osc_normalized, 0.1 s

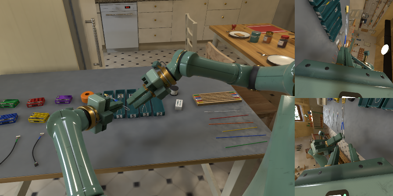R 515 -163 178, 54 61 -58, -10 -64 -76, 30. L 564 -140 162, 1 -95 -30, -6 -30 95, 1. Camera 191 228 556, 46 -67 -58, -83 -56 -2

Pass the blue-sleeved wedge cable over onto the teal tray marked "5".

[0.018, 0.029, -0.029, 0.000, 0.000, 0.000, 0.46, 0.002, -0.003, 0.001, -0.002, 0.002, -0.004, 0.95]
